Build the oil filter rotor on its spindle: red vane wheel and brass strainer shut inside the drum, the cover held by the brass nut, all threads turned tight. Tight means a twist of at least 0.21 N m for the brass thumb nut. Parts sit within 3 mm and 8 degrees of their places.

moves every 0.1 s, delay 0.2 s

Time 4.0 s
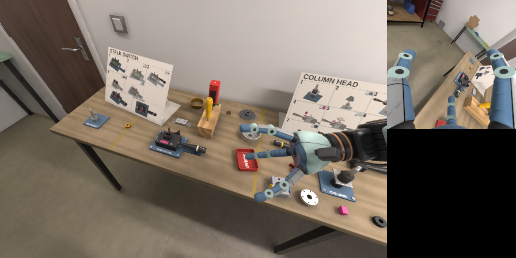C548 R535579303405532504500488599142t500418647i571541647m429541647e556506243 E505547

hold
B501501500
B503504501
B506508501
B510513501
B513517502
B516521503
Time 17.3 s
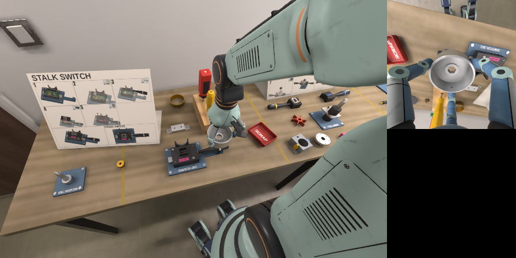C554 R520616332501600501401501512079t500453646i541525646m460523646e540502264 E467554

R435501489499514502500
R434501491499514502500
R435501493500513501500
R435502494500513501500
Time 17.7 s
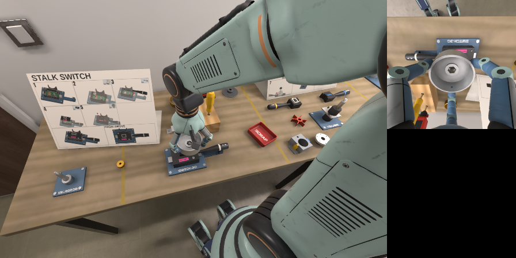C554 R493616325501600501405501532079t500453646i542524646m460524646e539503271 E467554

R435502495500513502500
R434501497500513502500
R433501498499513502500
R434501498499513501500
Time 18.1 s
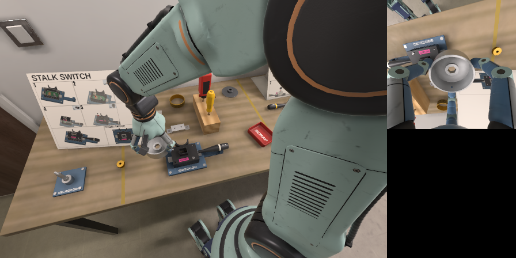C554 R466617323501600501413501550079t500453646i542524646m460524646e526507280 E467554

R434500498500512501500
R435499497501511501500
R434499496500510501500
R433498494500510501500
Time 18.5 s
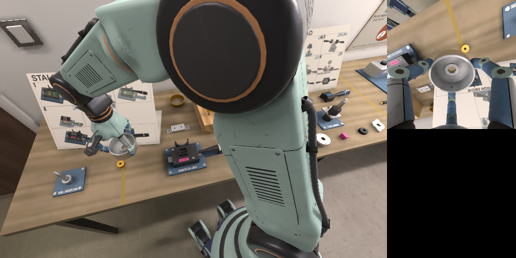C554 R438617322501600500424501565079t500453646i542524646m460524646e508515287 E467554

R435498490500509501500
R440498483501508502500
R449499478501506502500
R462501477500505501500
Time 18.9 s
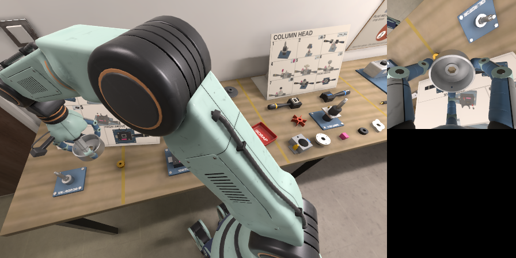C555 R408616318501600500436501577079t500453646i542524646m460524646e484532289 E467554

R478502483
R491501492
hold
hold
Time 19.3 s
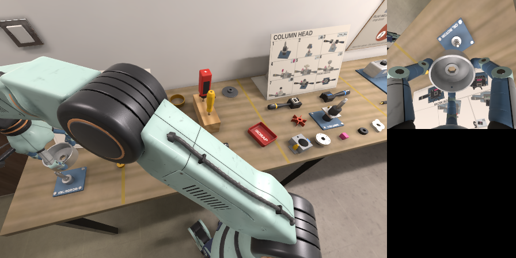C554 R394616311501600500440501580079t500453646i542524646m460524646e477539287 E467554

R500499500
R496501495
R490504486
R486509481500501501500
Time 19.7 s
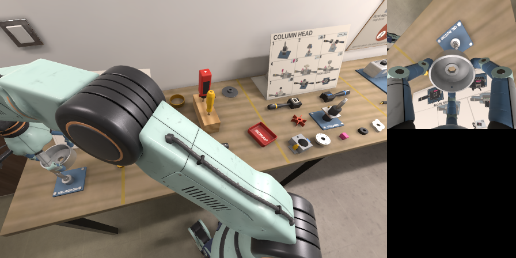C554 R394616310500600500440500580079t500453646i542524646m460524646e476539286 E467554

R486513482m543474478
R490515488
R495518494
R499519499
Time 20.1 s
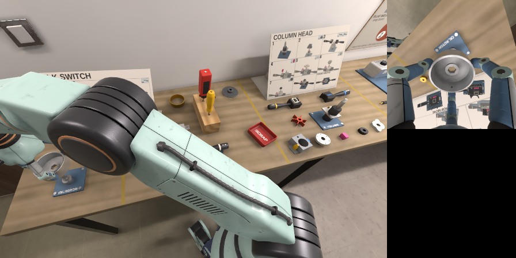C554 R389620304500600500441500581079t500453646i542524646m460524646e473543284 E467554

R501520500
R500520500
R500518500
R500515500
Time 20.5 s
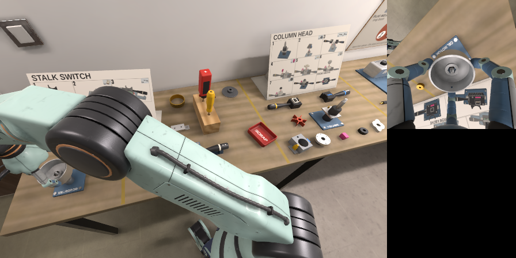C554 R387628302500600500441500581079t500453646i542524646m460524646e471546283 E467554

R500511500
R500509500
R500509500
R500506500
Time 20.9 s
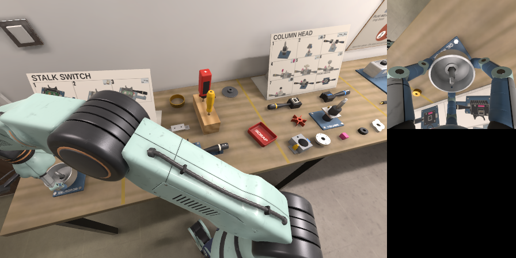C554 R387635302499600500441500581079t500453646i542524646m460524646e469548284 E467554

hold
R500500500
hold
hold
Rt500520496i475484494m524485493
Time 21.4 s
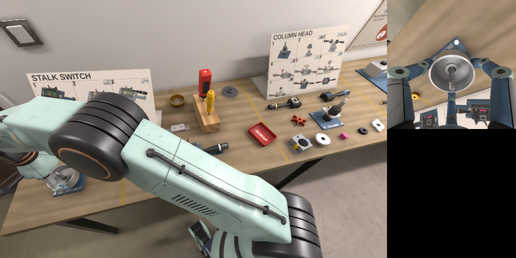C554 R387638302499600500441500581079t500453646i542524646m460523646e469549284 E467554

Rt500499500i500500501m500500501
Rt500498500i502501500m498501500
Rt500496500i503502500m497502500
Rt500492500i507504499m492504499
Rt500492500i507504500m492505500
Rt500495500i504502500m494503500
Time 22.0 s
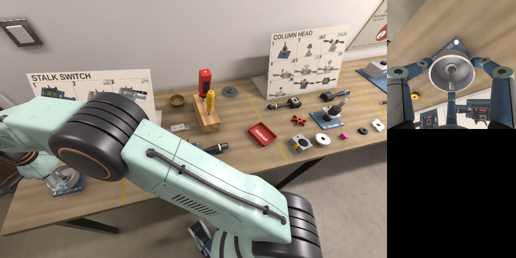C554 R387638302499600500441500581085t500450646i544526646m458525647e469549284 E467554

Rt500499500m498501500
Ri499499500
hold
R500494500
R500485500
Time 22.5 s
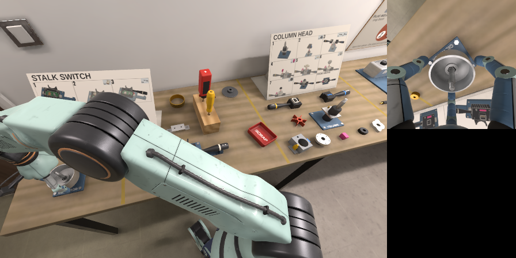C554 R387638302499600500441500581098t500443646i550529646m451529646e469549284 E467554

R500476499
R500471500
R500470500
R501475500
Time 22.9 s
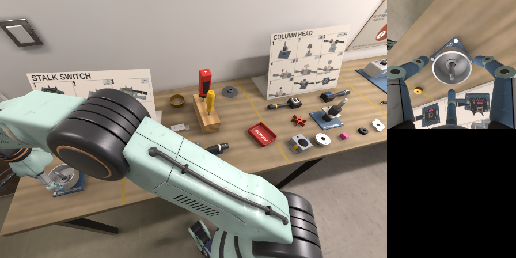C554 R387630302499600500441500581098t500443646i549528646m451529646e470547284 E467554

R500483500
R500493500
hold
hold
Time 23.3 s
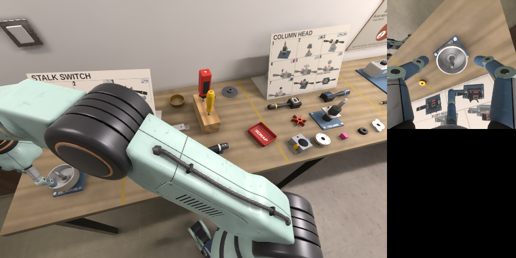C554 R387621302499600500441500581098t500443646i549528646m451529646e472544283 E467554

R508490510501500501500t500506500i494497500m505497500
R517480519501501503500t500512500i489494500m511494500
R526471528501502508500i489494500m511494500
R532467533502503513500t500510500i489494500m510494500
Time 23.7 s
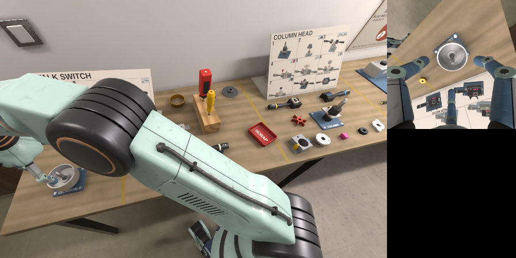C554 R390618305498600501441498581093t500446646i547527646m453527646e473542284 E467554

R536465535503503519500t500511500i490494500m510494500
R538466535505503523500t500511500i490494500m510494500
R540467535509503524500t500511500i490494500m510494500
R540469534513504524500t500502500i499499500m501499500
